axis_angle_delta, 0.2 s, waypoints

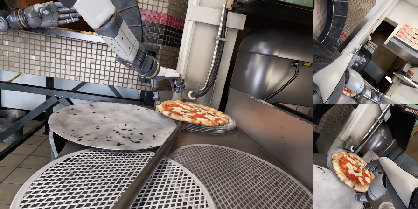R 523 -346 984, 48 -3 -88, 88 -6 48, 75, tips 15 2 124, 21 91 126, 4 92 125, -12 92 122, -27 94 107. L 275 -55 1209, 16 -99 5, -90 -17 -41, 96, tips 15 12 123, 21 -106 124, 4 -106 125, -13 -107 122, -28 -104 102. Camera -56 -764 1133, 76 60 -26, 65 -75 16

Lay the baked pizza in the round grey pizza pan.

right position: 0.3 -0.1 -0.4; gripper: 7.3; thumb: 0.0 0.3 0.0; index: 0.0 -0.2 0.0; middle: 0.0 -0.3 0.0; ring: 0.0 -0.3 0.0; little: 0.0 -0.2 0.1
left position: 0.0 0.0 0.0
